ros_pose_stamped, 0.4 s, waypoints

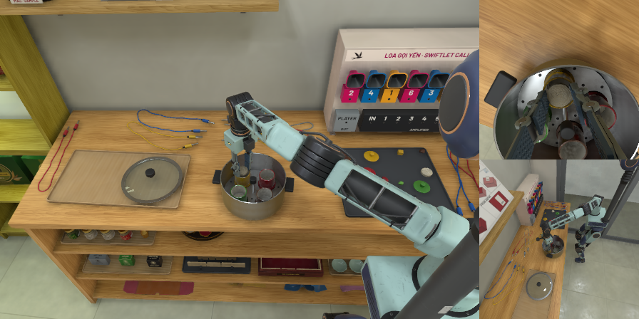R 491 487 94, 1 0 -100, 66 -75 1, 38. Base. Camera -319 443 1006, 68 4 -73, 3 -100 -3
pose: {position: {x: 0.4914, y: 0.4868, z: 0.0938}, orientation: {x: 0.936, y: 0.352, z: 0.006, w: 0.001}}
gripper: {position: 0.0379}
base: {forward: 0.0000, left: 0.0000, turn_left: 0.000}

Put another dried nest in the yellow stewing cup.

pose: {position: {x: 0.4910, y: 0.4869, z: 0.0941}, orientation: {x: 0.936, y: 0.352, z: 0.007, w: 0.001}}
gripper: {position: 0.0460}
